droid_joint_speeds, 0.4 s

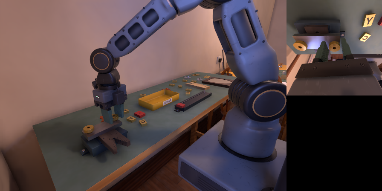R joints -42 19 106 0 55 -149, 381 287 78, -1 -1 -100, 19 -98 1, 39. Torso joints 435. Base. Camera -29 500 316, 71 -61 -35, -66 -75 -5

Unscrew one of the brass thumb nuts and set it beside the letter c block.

[-0.01, -0.01, 0.01, -0.03, -0.02, 2.10, 0.59, 0.000, 0.000, 0.000, 0.000]
